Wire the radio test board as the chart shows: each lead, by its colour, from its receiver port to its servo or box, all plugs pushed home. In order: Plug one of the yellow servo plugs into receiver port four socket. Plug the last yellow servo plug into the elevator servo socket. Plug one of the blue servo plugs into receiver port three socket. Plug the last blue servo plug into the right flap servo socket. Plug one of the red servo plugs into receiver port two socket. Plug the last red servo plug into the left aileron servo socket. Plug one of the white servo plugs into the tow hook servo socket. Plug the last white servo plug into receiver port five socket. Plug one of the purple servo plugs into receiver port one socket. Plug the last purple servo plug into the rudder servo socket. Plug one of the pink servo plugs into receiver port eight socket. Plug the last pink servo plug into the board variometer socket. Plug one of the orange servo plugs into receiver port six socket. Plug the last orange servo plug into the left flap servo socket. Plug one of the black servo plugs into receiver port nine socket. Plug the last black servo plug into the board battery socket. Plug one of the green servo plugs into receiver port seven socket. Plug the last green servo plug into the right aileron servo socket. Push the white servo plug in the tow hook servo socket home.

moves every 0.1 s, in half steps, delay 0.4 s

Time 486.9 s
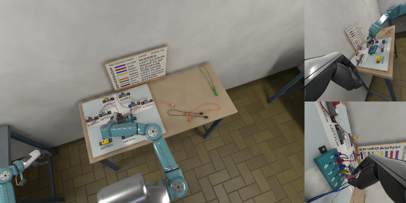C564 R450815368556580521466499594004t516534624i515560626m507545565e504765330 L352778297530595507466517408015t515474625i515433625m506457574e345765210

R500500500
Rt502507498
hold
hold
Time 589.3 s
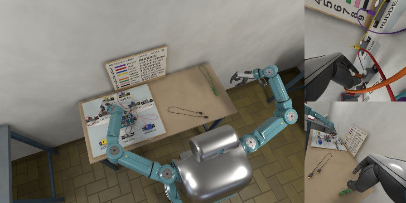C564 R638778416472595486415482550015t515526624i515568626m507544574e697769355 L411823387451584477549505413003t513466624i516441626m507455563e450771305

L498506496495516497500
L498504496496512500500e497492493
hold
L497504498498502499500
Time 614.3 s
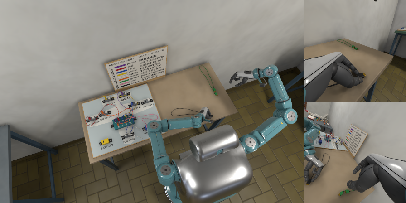C564 R638778417472595486415482550015t515526624i515568626m507544574e697769355 L607835382562578497495500400005t516467624i516441626m507455564e504797344

Lt499506500i499492500m500501502
Lt499508500i499490500m500500502
Lt498508500i499490500m500502505
Lt498507500i499492500m500500503
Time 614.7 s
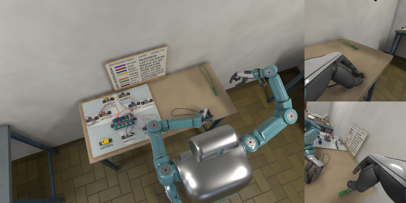C564 R638778417472595486415482550015t515526624i515568626m507544574e697769355 L607835382562578497495500400008t517470624i516439625m507455564e504797344

Li499495500m500500503
Lt498500500i499499500m500500506
L500500500t499495500i500502500m500501505
L500492500t500491499i501506499m500501502
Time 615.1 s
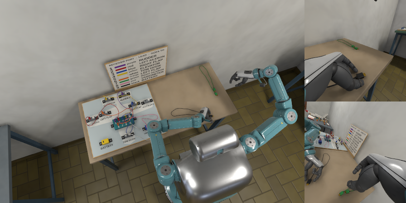C564 R638778417472595486415482550015t515526624i515568626m507544574e697769355 L607835382562578497495500400018t516476624i515430625m507456569e504797344

L497484501501500498500t500487497i501510498m500500497
L478482501501500484500i501509498m500500497
L457486501498500468500t500493498m500500497
L445488501498500461500t499507502i499494502m499500503
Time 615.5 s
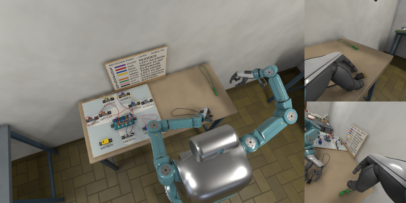C564 R638778417472595486415482550015t515526624i515568626m507544574e697769355 L607835382562578497495500400018t516476624i515430625m507457573e504797344

L450490502499500464500t499509503i499494502m499500502
L469494500499500478500i499494502e460516470
L490498501m500500502
L500498500501500498500
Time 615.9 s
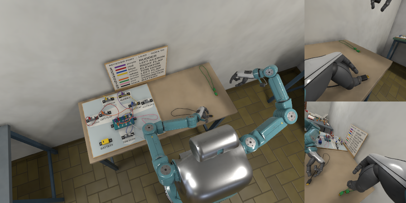C564 R637778417472595486415482550015t515526624i515568626m507544574e697769355 L600831383576565496495500400003t516465622i516438624m507457570e493802338

hold
hold
L521504501
L539510501500498500500
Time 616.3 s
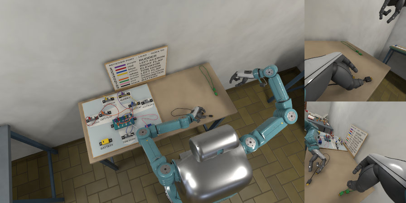C564 R638778417472595486415482550015t515526624i515568626m507544574e697768354 L596830383582558496495500400014t515473625i515432625m506457573e487804335

L544514501
L537518502500498500500
L526522500
L517522499
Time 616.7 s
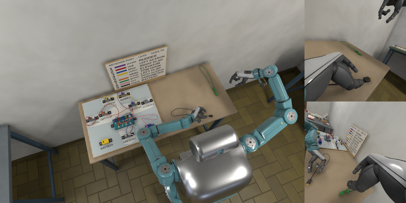C564 R638778417472595486415482550015t515526624i515568626m507544574e697768354 L600831383582557497496500400014t515474625i515432626m506457574e491807335

L510520499
L504518500
Le502502501
hold
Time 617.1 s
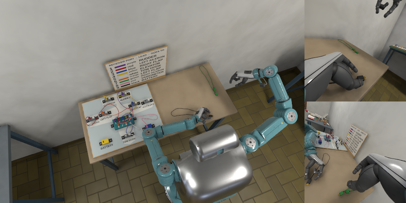C564 R638778417472595486415482550015t515526624i515568626m507544574e697768354 L607835383582557497497500400014t515474625i515432626m506457574e497811335

hold
Lt497501499
Li499500500
hold
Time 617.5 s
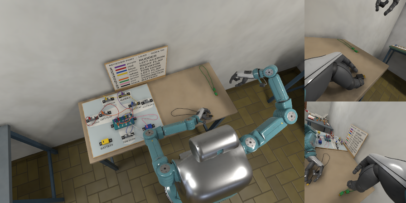C564 R637778416472595486415482550015t515526624i515568626m507544574e697769355 L607836383582557498497501400014t517474625i516432625m506457574e498811335

Lt497497500i499502500
Lt498496500i499504500
hold
L501512498t499495500i500505500
Lt499496500i500506500
Lt499496500i500506500
Lt498496500i500508499
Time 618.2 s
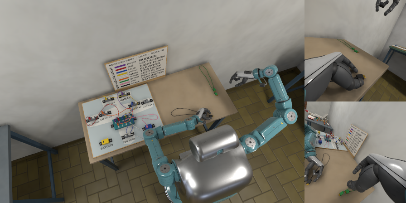C564 R637778416472595486415482550015t515526624i515568626m507544574e697769355 L607836383582557498497501400013t516473624i515433626m506457574e498812335

Lt498496500i500509499
Lt498496500i500509499
Lt499499500i500504499
Lt499494498i501508497m500500499
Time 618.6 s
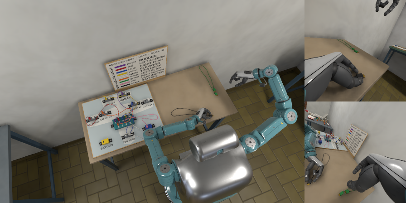C564 R638778416472595486415482550015t515526624i515568626m507544574e697769355 L607836383582557498497501400007t517469624i516436626m506457574e498812335

Lt500489496i502513495m500500497
Lt500487495i502515494
Lt499487496m500500497
Lm500500497
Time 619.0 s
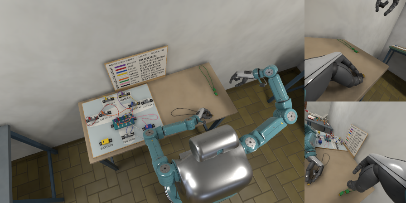C564 R638778416472595486415482550015t515526624i515568626m507544574e697769355 L607836383582557498497501400004t517467625i516439626m506457574e498812335

Lm500500497
hold
Lm500500497
hold
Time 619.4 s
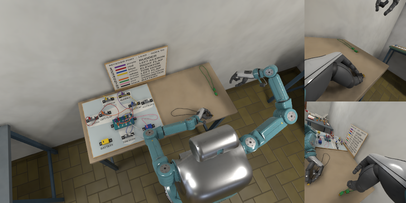C564 R638778416472595486415482550015t515526624i515568626m507544574e697769355 L607836383582557498497501400003t517466624i516441625m506457570e498812335

hold
Lm500500497e497478512
Le497456524
L500510500e497448527
Lm500499498e500448526
Le504450524
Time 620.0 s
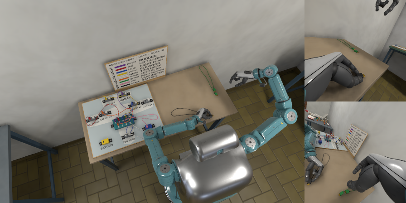C564 R638778416472595486415482550015t515526624i515568626m507544574e697769355 L607836383582557498497501400003t517466624i516441625m506457567e498810336

hold
hold
L498506499
L494488499e496480507
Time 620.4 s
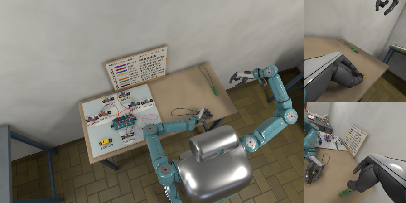C564 R638778416472595486415482550015t515526624i515568626m507544574e697768354 L607836383582557498496501400003t517467624i516441625m506456564e498799342

L488466497e486460510
L471440498499498506500t500489497i501511497
L451430495497498512500t500492498i501507498
L432430493497496520500t501493498
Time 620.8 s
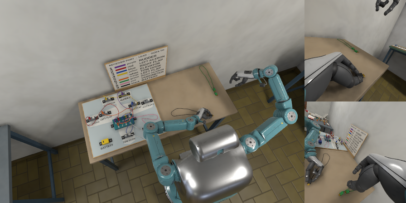C564 R638778417472595486415482550015t515526624i515568626m507544574e697768354 L607836383582557497496500400003t517467624i516441625m506455563e497796343

L418436491496496526500t501492498i502509498e452376486
L409446491494496529500t501490497i502510497e452372475
L405452490494496529500t501489497i502511497e455382463
L400460490494496529500t501488496i501513496e459394453
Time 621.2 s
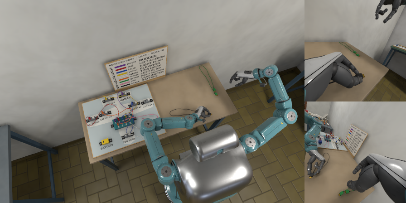C564 R638778417472595486415482550015t515526624i515568626m507544574e697769355 L601825382579561498498499400004t516467624i516440626m506456563e492785344

L399462491494496529500t501486495i501514495e463400446
L399468491495494530500m500499500e466414441
L398470490495494530500t501487496e470428439
L398476490494496529500e470444439
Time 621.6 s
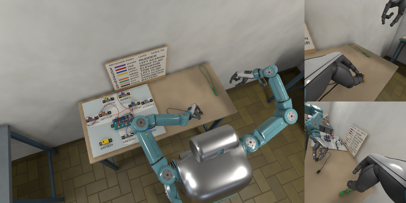C564 R638778417472595486415482550015t515526624i515568626m507544574e697768354 L579813380564577498502496400004t516467624i517441626m506456563e479754336

L397476492494496529500e473452438
L398480490495494530500e475462442
L398482490494494532500e477470446
L397482492494496532500e477482450
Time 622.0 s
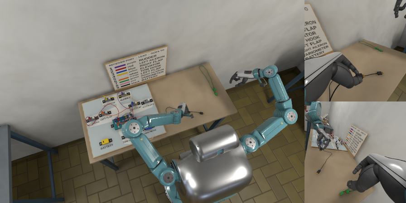C564 R638778417472595486415482550015t515526624i515568626m507544574e697768355 L556806379547588498508494400004t516466624i516441626m506455563e472739323

L397484492494496532500e479486454
L398488490494494532500e483486456
L398490490494494532500e477502462
L397492492494494532500e473514467
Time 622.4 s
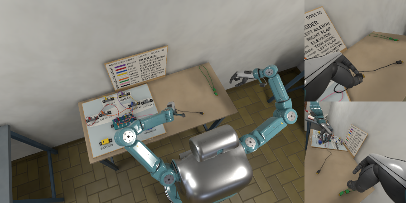C564 R638778417472595486415482550015t515526624i515568626m507544574e697769355 L533802377526596496513493401004t516467624i516441626m506455563e466733311

L397494492494494532500e476516471
L398494490494494532500e475524475
L398496490495494535500
L397500492494494536500e483520482
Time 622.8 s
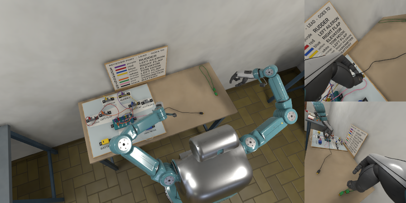C564 R638778417472595486415482550015t515526624i515568626m507544574e697768354 L510800375504600493518493402004t516467624i516441626m506455563e461733303

L399500491494494536500e483522485
L404504492494492536500e486520489
L410508493496492537500e488524497
L428516495493494538500e492522509
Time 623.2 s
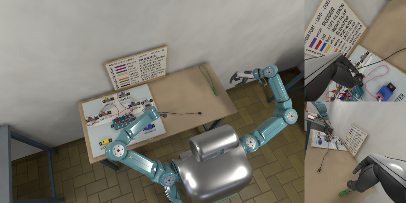C564 R638778417472595486415482550015t515526624i515568626m507544574e697768355 L487799373480597490524495403004t516467624i516441626m506455563e456738297

L446518497494494536500e497518517
L472512499497496524500
Lt501490497i501509497
L501500498t501494498i501506498
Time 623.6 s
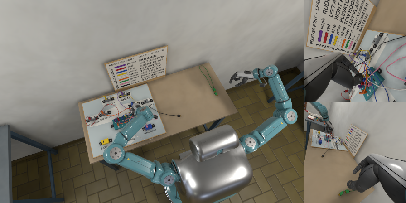C564 R638778416472595486415482550015t515526624i515568626m507544574e697768355 L465800371456588484530498405004t516467624i516441626m506455563e453743297

Lm500501501
L500500500m500501502
hold
hold
